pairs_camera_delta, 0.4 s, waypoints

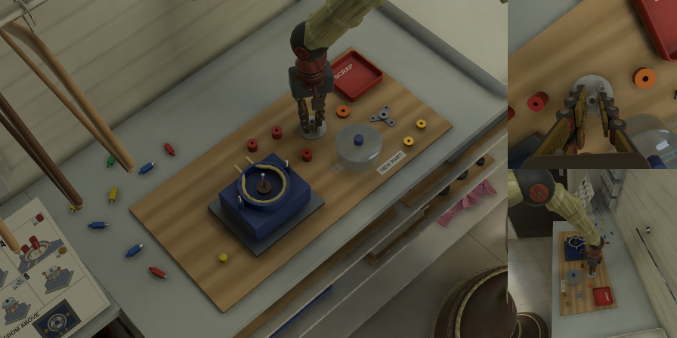R 136 -114 1873, 7 54 84, 98 -18 3, 18. Camera 1563, -7 -54 -84

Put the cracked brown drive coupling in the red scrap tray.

position x=+0 y=+0 z=-1 rotation rx=+0.0 ry=-0.1 rz=+0.1 grip=+10
